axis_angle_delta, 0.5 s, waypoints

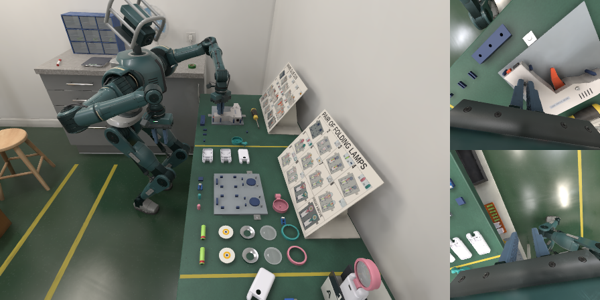R 330 -409 120, 0 1 -100, -98 -19 -1, 29. L 476 20 59, 0 0 -100, 58 81 0, 8. Base. Camera 761 -1130 695, -17 78 -61, 97 24 4

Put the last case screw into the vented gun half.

right position: 0.0 0.0 0.0
left position: 0.0 0.0 -0.2; rotation: 0.00 0.00 -1.00 61.7; gripper: 0.5
base: 0.0 0.0 0.0
